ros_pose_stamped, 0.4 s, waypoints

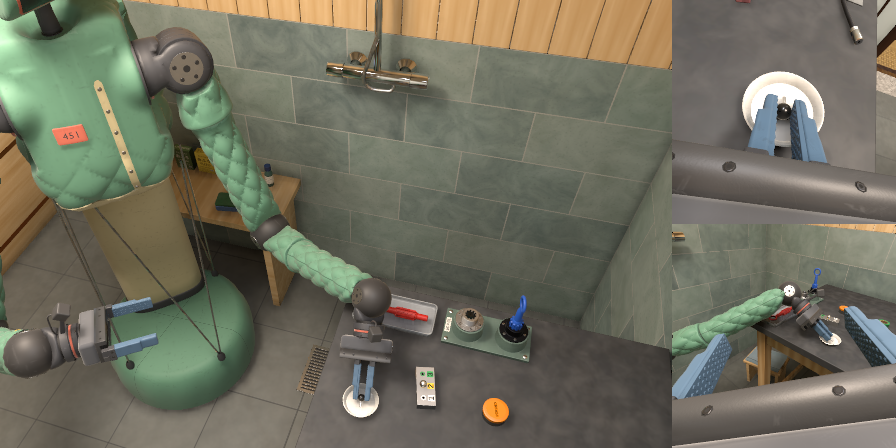R 624 -8 265, 7 99 -7, 95 -5 30, 110. L 827 346 20, 69 -46 -55, -55 -83 0, 14. Camera 1336 88 1192, -62 26 -74, 42 91 -3
right_pose: {position: {x: 0.6237, y: -0.0075, z: 0.2648}, orientation: {x: -0.453, y: -0.575, z: -0.564, w: 0.382}}
right_gripper: {position: 0.1100}
left_pose: {position: {x: 0.8270, y: 0.3464, z: 0.0197}, orientation: {x: 0.843, y: -0.254, z: 0.454, w: 0.138}}
left_gripper: {position: 0.0142}

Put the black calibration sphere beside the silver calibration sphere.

right_pose: {position: {x: 0.6236, y: -0.0075, z: 0.2648}, orientation: {x: -0.452, y: -0.575, z: -0.564, w: 0.382}}
left_pose: {position: {x: 0.8276, y: 0.3492, z: 0.0382}, orientation: {x: 0.835, y: -0.287, z: 0.451, w: 0.132}}
left_gripper: {position: 0.0002}
